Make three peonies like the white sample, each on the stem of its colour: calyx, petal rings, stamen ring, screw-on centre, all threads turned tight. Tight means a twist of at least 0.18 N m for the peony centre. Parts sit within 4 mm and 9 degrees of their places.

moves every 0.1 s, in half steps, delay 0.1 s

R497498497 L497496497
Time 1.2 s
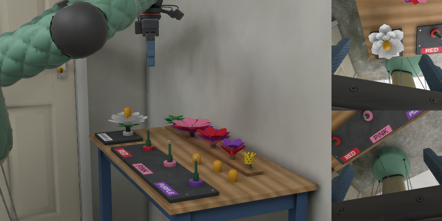C511 R487547660500600500505500400110e452512540 L484552781500600500505500400110e385517858

R495498491 L501496503500498500500
R493498481 L508496510500494500490
R491496467 L520498523500490500500
R487496452 L531498534500486500500
R483498437 L538504542501486498500
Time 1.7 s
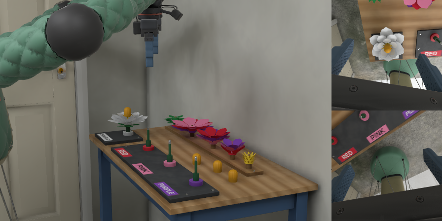C511 R485547654500600500505500400110e448514535 L488552786500600500512500401100e386517858

R478498424e460516444 L545514550501484498500
R477498417 L546538552500484500500
R476498414 L543560551502484501500e521514497
R478498415 L534578540503486499500e519518498
R477498412 L528590530501486498500e518524499
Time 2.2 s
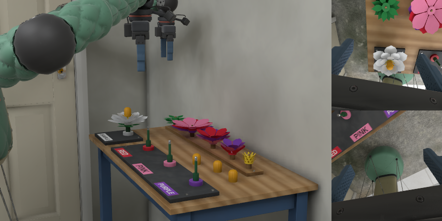C511 R480547635500600500505500400110e438518521 L499562798499600500525500403100e388520858

R477498412 L520596523501484498500e520528500
R476496414 L514598517501484498500e520528500
R476496414 L510600511500486500500e521526498
R476498414 L507600508500486500500e521528498
R478498415 L505596504501484498500e521526497
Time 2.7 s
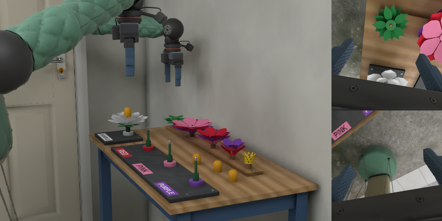C511 R474547612500600500505500400110e420524505 L504589803499600500538500407100e390527859

R478498413 L501592503501484498500e521526497
R479498422 L502578501501484498500e522520495
R481498432 L500564500500484500500e522518495
R486498449 L500546500500488500500e518512495
R489498466 L497532501498490499500e516506494
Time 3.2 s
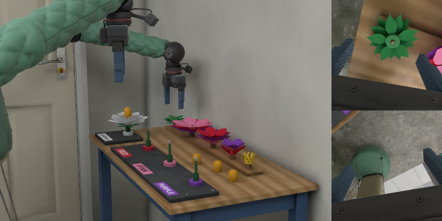C511 R469547592500600500505500400110e403532494 L505611804500600500551501414100e392533859

R493498481 L498518499498492499500e513504495
L498504499500496500500
R496498498
hold
hold
hold
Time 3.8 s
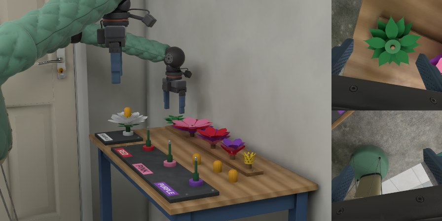C511 R468547589500600500505500400110e399534492 L505615804500600500554500416100e393534859

hold
R498496499
L496494500
R496496500
R496496500
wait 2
L500508500
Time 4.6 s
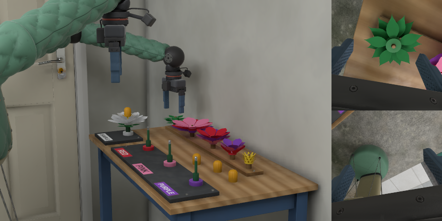C511 R468546589500600500505500400110e399533492 L504614804500600500554500416100e393534859

L500520500501500498500
L498528499
L498526499
L498522499
L498514499
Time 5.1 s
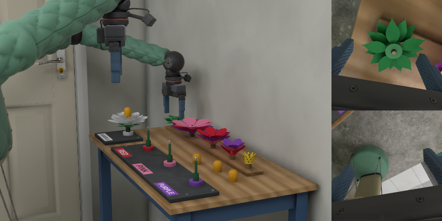C511 R468546589500600500505500400110e399533492 L505620804500600500554500416100e394536859

L498504499
L498498499
L498496499500500500477
hold
hold
hold
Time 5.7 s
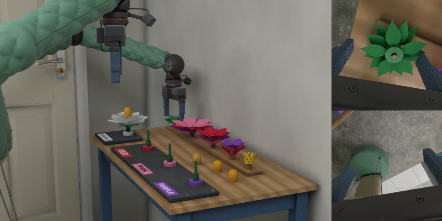C511 R468546589500600500505500400110e399533492 L505622804500600500554500416090e394537859

hold
hold
L497492501500500500492
L497486501
L498480499
L499476497
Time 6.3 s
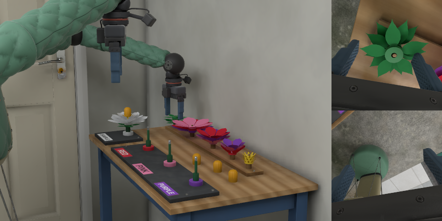C511 R468546589500600500505500400110e399533492 L505620804500600500554500416084e394537859

L500470491500498500500e512486492
L500466480500496500500e518480489
L501464459500494500500
L503464435500494500500
L503470413500494500500
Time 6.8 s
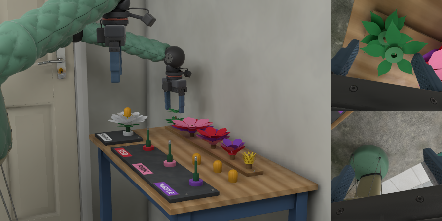C511 R468546589500600500505500400110e399533492 L505613798500600500557500418084e395533858

L504476401500492500500e563474463
L506480391500492500500e570472457
L506484391500492500500e572474454
L506490391498492499500e574478450
L506492391498494499500e573478446
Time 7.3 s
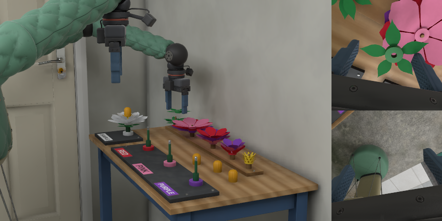C511 R468547588500600500505500400110e399533492 L507608771500600501563501422084e409527850

L505492388500494500500e575478442
L505492388500492500500e578484437
L506494391498492499500e573486437
L506498391498492499500e574488430
L507498389500492500500e576488425
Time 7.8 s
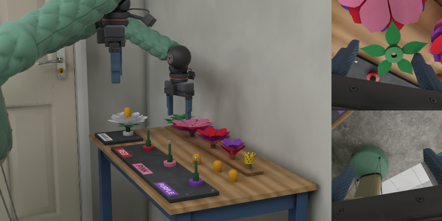C511 R468547588500600500505500400110e399533492 L509607738500600501569500427084e430519832

L506498391500494500500e574490422
L507496393498494499500e566492424
L505496392498492499500e565496420
L505496392498492499500e566498414
L506498391500492500500e563500410
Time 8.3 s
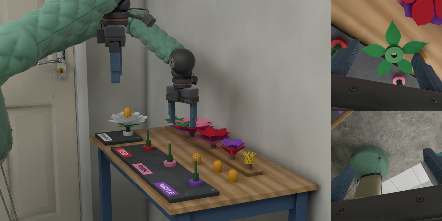C511 R468546588500600500505500400110e399533492 L511607711500600501573501432084e443516816

L505498392500494500500e560504409
L506498391498494499500e557504405
L506496391498492499500e553504403
L505496392499492497500e550508402
L504496390499492497500e546506396
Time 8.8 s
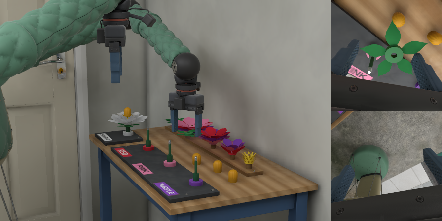C511 R468547588500600500505500400110e399533492 L514607679500600501578501437084e460514787

L505498392500492500500e541508396
L505498392500494500500e540514395
L506498395498494499500e534516397
L507498400498492499500
L505498403498492499500
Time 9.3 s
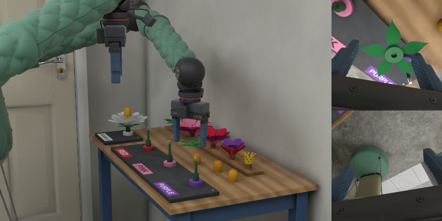C511 R468547588500600500505500400110e400533492 L516607650500600501582501443084e468515762

L503498418499492497500
L502500437499494497500e515514425
L500500456500494500500
L499500473
L499500488498498499500
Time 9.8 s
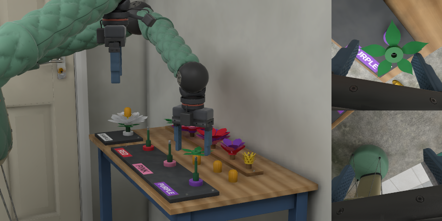C511 R468547588500600500505500400110e400533492 L517608634500600501585501448084e470516748

L499498497
hold
hold
hold
L497502503
L497506507
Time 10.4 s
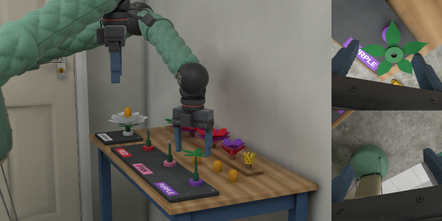C511 R468547588500600500505500400110e400533492 L517608633500600500585500448084e471517746

L497506507
L498506504
L497506501
L497506501
L497506501
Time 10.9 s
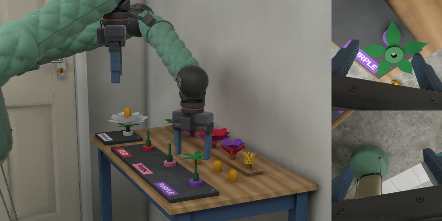C511 R468547588500600500505500400110e400533492 L517611634500600500585500448084e471518747

L497508501
L498508504
L498506504
L498504504
L497502501
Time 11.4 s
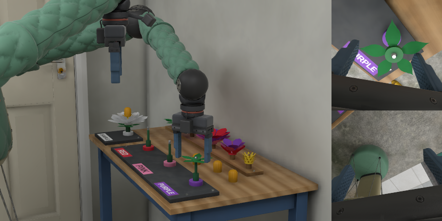C511 R468547588500600500505500400110e400533492 L517614634500600500585500448084e472520747

hold
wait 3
L498496504
hold
hold
L497506503
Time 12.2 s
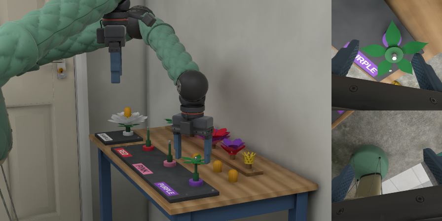C511 R468547588500600500505500400110e400533492 L517614634500600500585500448084e472520747

L497516503
L499524502
L499530502e507522479
L499528502e507520481
L499520502501498498510e507524485
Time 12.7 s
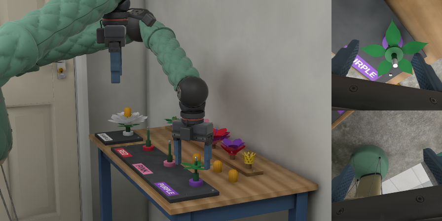C511 R468547588500600500505500400110e400533492 L517619634500600500585500448084e472522746

L497510503501498498509e505520489
hold
hold
hold
L499496502
hold
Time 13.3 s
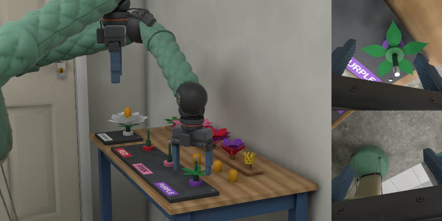C511 R468547588500600500505500400110e400533492 L517622634501600501586500449093e473523745

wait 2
L497488501
L497478503500502500500
L498468508500504500500
L497460516500506500507
L496456538500510500500
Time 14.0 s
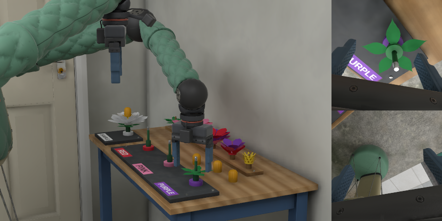C511 R468547588500600500505500400110e400533492 L517618635501600501585500447093e472521748

L494456561500514500500e491486549
L494462585500514500500e486486568
L491470601500514500500e482492582
L490480612500514500500e479498589
L490486612499514502500e476504590
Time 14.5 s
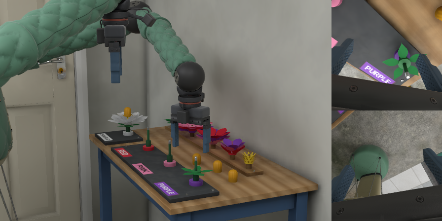C511 R468547588500600500505500400110e400533492 L516609652501600501579499438100e468516764

L489490614499514502500e473508591
L489496614502514501500e472514589
L491496615502514501500e470514585
L492498613500514500500e464510583
L491498615500514500500e459512585
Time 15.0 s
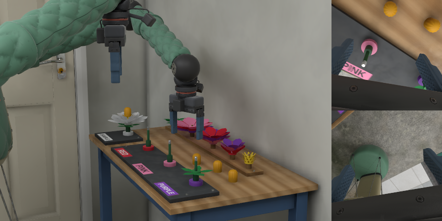C511 R468546588500600500505500400110e399533492 L514608682501600501570500428100e459515791

L490496612500514500500e459516580
L491496615502514501500e454516580
L490496617502514501500e455520574
L489498616502514501500e451520574
L491498615500514500500e448520571
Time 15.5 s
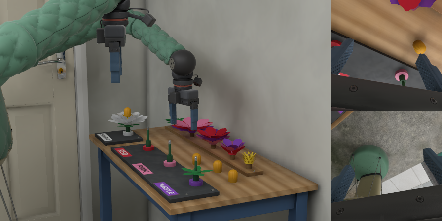C511 R468547588500600500505500400110e399533492 L512607712501600500560500420100e445518815

L491498615500514500500e448522566
L490498617500514500500e444522564
L489498614500514500500e444520560
L490500612502514501500e446522555
L491498615502514501500e445524552
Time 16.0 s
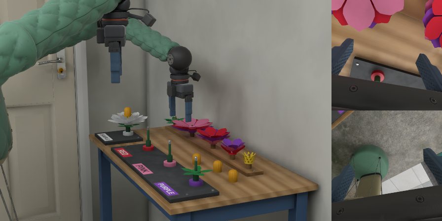C511 R468546588500600500505500400110e399533492 L510608743501600500548499412100e427522835

L491500615500514500500e445526547
L491502615500514500500e444524545
L490506612500514500500e449524538
L490508612500514500500e448526538
L491510610500514500500e455526530
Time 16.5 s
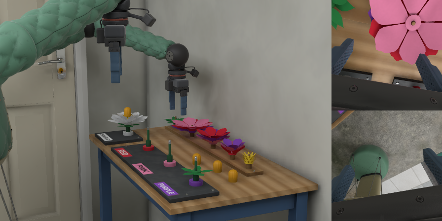C511 R468546588500600500505500400110e399533492 L508609776501600500535500406100e406529852

L491514606502514501500e459528527
L491520597502514501500e466524522
L493526583500514500500e475522515
L495528559500514500500e487520509
L497528536502512501500e501516503
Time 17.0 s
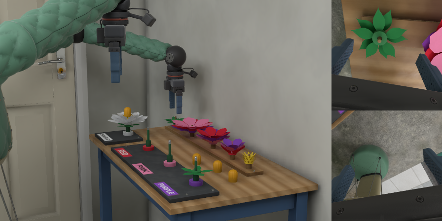C511 R468546589500600500505500400110e399533492 L506614800500600499523499403100e396535858

L497522516503508499500e507510499
L498510504501504498500e508502497
L497502501500502500500
L498496499
hold
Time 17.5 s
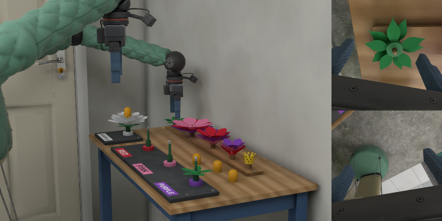C511 R468546589500600500505500400110e399533492 L506619805500600500517500401100e394537859

hold
hold
hold
L500496496
hold
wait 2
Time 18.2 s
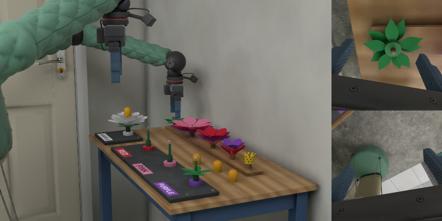C511 R468546589500600500505500400110e399533492 L506619805500600500516500401100e394537859

L496510500
L496520500500498500500
L496522500
L498516499
L498508499
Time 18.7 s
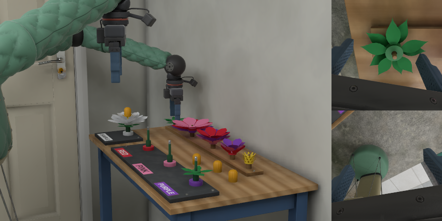C511 R468546589500600500505500400110e399533492 L506623805500600500517500401100e395538859

hold
hold
L498496499500500500477
hold
hold
hold
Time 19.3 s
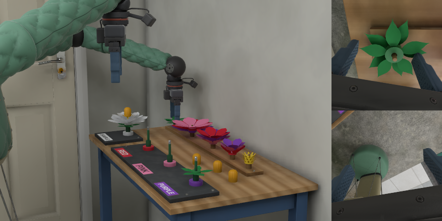C511 R468546589500600500505500400110e399533492 L506624805500600500517500401085e395538859

hold
L498498499501500498492
hold
hold
hold
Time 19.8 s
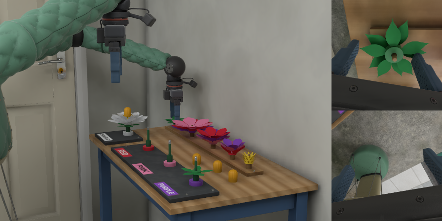C511 R468546589500600500505500400110e399533492 L506624805500600500517500401084e395539859

hold
L498488499
L498480499
L498470499
L498466499
L498460490500502500500e510484493
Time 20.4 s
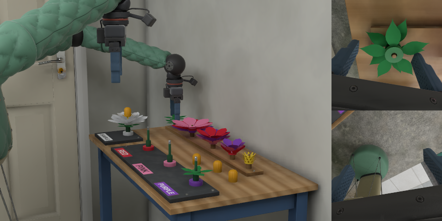C511 R468546589500600500505500400110e399533492 L506621805501600500517500401084e394538859

L496460474500504500500e518480489
L497462450500508500500e530478483
L496466428499508502500
L495472410499508502500
L495478396500510500500
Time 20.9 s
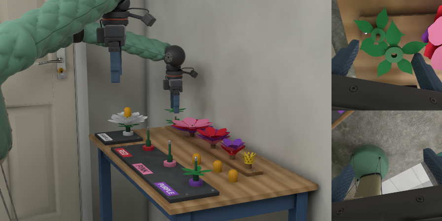C511 R468546589500600500505500400110e399533492 L505612795500600500513500401084e397533857

L494482389500510500500e561476464
L494486389500508500500e565476459
L495488392498508499500e567480456
L494492389498510499500e568482452
L494494389498510499500e570482449
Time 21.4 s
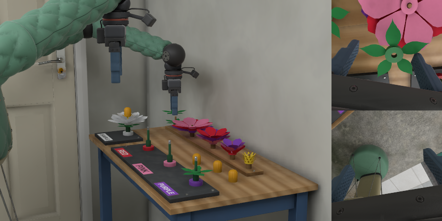C511 R468546588500600500505500400110e399533492 L504608767500600500505500400084e411528849

L493494391499508502500e572484445
L493494391499508502500e574486439
L494496389498510499500e574490435
L495498392498510499500e570490433
L494498394498508499500e569492431
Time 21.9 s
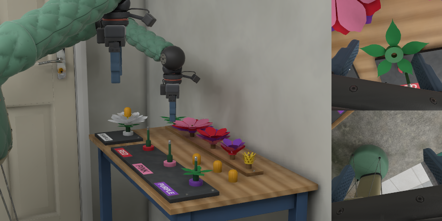C511 R468547588500600500505500400110e399533492 L503607737500600500496500400084e428522835

L494496394498508499500e569494426
L495496392500508500500e569494422
L493498391500510500500e567496416
L495498392498510499500e563498417
L494498398498508499500e557502418
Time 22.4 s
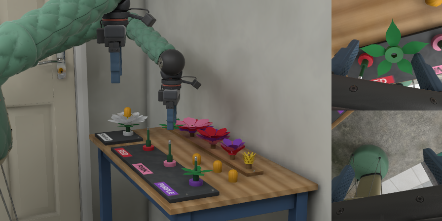C511 R468547588500600500505500400110e399533492 L502607704500600500487500401084e448518811

L494498407498508499500e552504420
L495500421498510499500e544510432
L496500437498508499500e537508440
L495502458500506500500
L495502472500506500500
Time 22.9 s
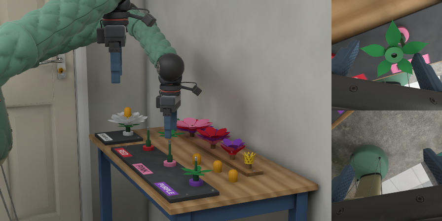C511 R468547588500600500505500400110e400533492 L501608684500600500480500402084e456518797

L497500488
hold
hold
hold
hold
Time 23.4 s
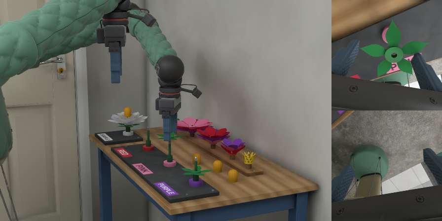C511 R468546588500600500505500400110e400533492 L501608680500600500477500403084e458518794

hold
hold
L498498504
L497498505
hold
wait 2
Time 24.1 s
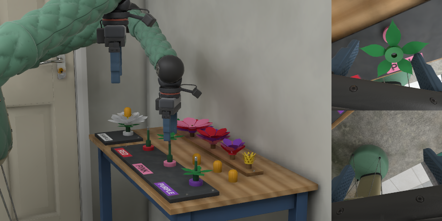C511 R468547588500600500505500400110e399533492 L501609680500600500477500403084e458518794

L497500501
L497504501498500499500
L497506501
L499506502
L499508502
L497508501
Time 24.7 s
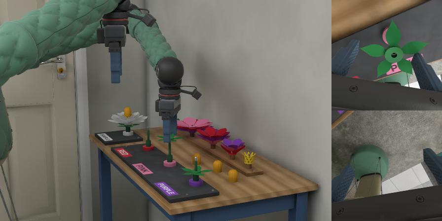C511 R468547588500600500505500400110e400533492 L501610680500600499477499403084e458519795

L497508501
L497508501
L497508501
L497508501
L499504502
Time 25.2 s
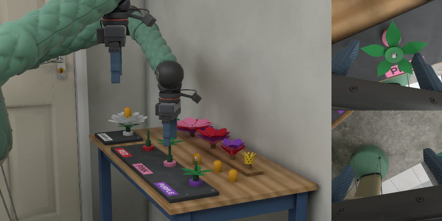C511 R468547588500600500505500400110e399533492 L501613680500600499477499403084e458521794

L499500502
hold
hold
L497506503
L497516503
L499526502
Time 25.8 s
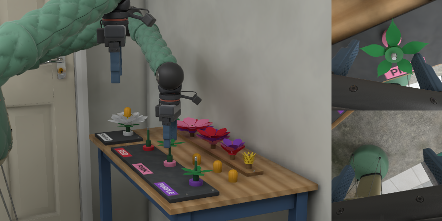C511 R468547588500600500505500400110e399533492 L501614680500600499477499403084e459522794

L499530502e511522490
L497528501e510516487
L497520501498500499510
L497510501498500499509
L497502503500500500500
